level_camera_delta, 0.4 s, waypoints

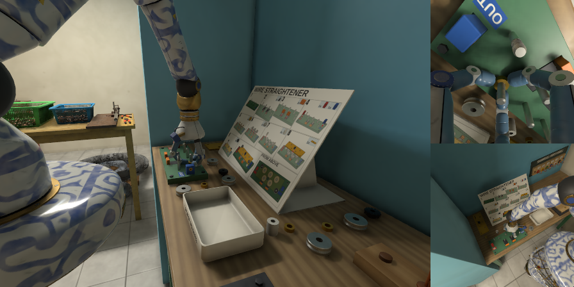R -78 263 629, 0 100 1, -63 0 78, 20, tips 0 -19 132, 15 8 132, -15 8 132. Base. Camera 280, 0 29 96, 100 -1 0

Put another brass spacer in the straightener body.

R500500500500500500507t500497501i504503501m497502501 B500500500
